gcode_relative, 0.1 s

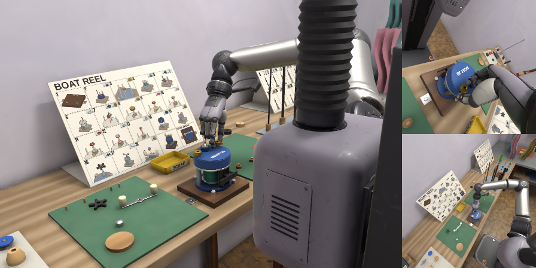R 403 -164 109, 0 -1 -100, -31 95 -1, 13, tips 13 21 104, 13 58 105, 5 36 62, -9 34 55. Base. Camera -158 409 429, 69 -64 -35, -69 -72 -5

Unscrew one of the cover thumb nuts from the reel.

G91 G1 X0.0 Y-0.6 Z0.0 A0.3 B0.1 C-11.2 S13.5
